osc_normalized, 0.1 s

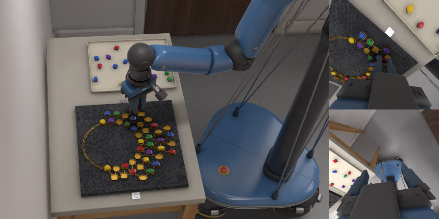R 532 11 141, 0 0 -100, 0 -100 0, 94. L 357 484 65, 0 -1 -100, -45 -89 1, 15. Base. Camera -69 1438 1387, 21 -58 -79, -90 -44 9

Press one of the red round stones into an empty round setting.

[0.000, 0.000, 0.000, 0.000, 0.000, 0.000, -1.00, -0.063, 0.095, -0.007, -0.002, 0.003, -0.095, 0.99, 0.000, 0.000, 0.000]
